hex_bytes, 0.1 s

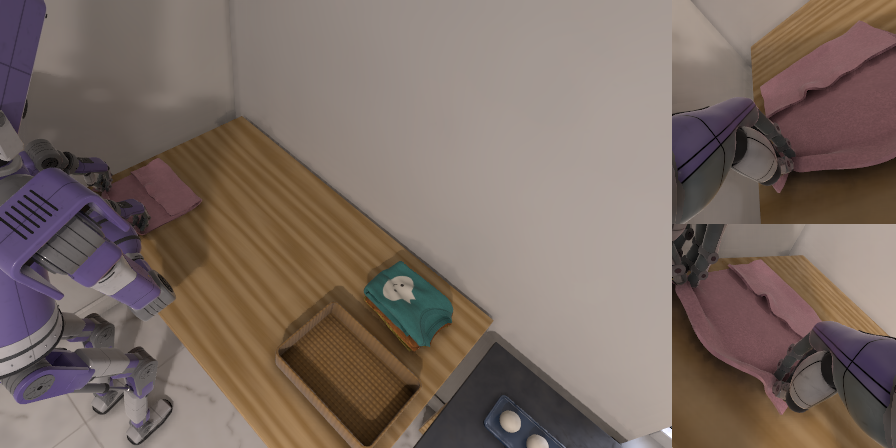R -477 1092 810, 0 100 1, 50 -1 86, 0, tips 18 44 121, 23 58 125, 4 58 124, -12 54 121. L -605 1078 938, -1 100 0, -61 -1 -79, 0, tips 16 -44 122, 23 -56 126, 4 -54 125, -12 -49 122. Base. Camera 1888, 10 77 63, 99 -13 0

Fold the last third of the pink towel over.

7FC80D7C58078027F5FFF8008008007F97F17FA8008008008008008008077EF7C97F3804800FFF800800800800800800800800800800800800800800800
